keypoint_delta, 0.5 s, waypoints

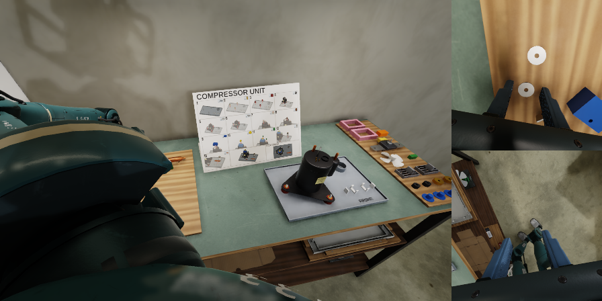R 470 275 -105, -1 100 -1, 12 -1 -99, 48. L -384 527 523, 1 100 0, -3 0 -100, 42. Base. Head 48 41. Camera 553, 0 66 75, 100 0 0

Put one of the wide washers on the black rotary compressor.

R501499499500500501501501501 L500506500502500541499500461 B500500500 E499500
